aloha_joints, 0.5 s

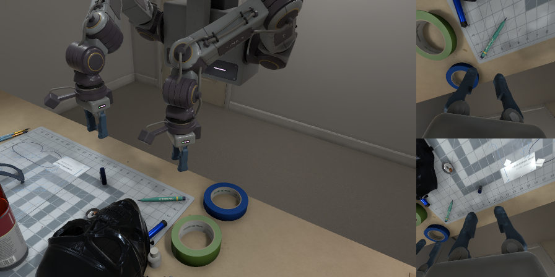R joints 128 -7 34 74 38 -51 6, 460 -66 167, 0 -1 -100, -18 -98 1, 31. L joints 130 13 37 98 43 -34 -46, 412 147 132, -1 0 -100, -60 -80 1, 30. Torso joints 616. Base. Camera 876 452 558, -75 -38 -55, -49 87 7
[2.270, 0.221, 0.649, 1.716, 0.756, -0.587, -0.805, 0.42, 2.235, -0.116, 0.599, 1.296, 0.666, -0.892, 0.110, 0.43, 0.616, 0.000, 0.000, 0.000]

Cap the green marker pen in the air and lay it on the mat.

[2.101, 0.123, 0.573, 1.626, 0.626, -0.488, -1.023, 0.42, 2.041, -0.158, 0.589, 1.224, 0.643, -0.753, 0.209, 0.43, 0.616, 0.000, 0.000, 0.000]
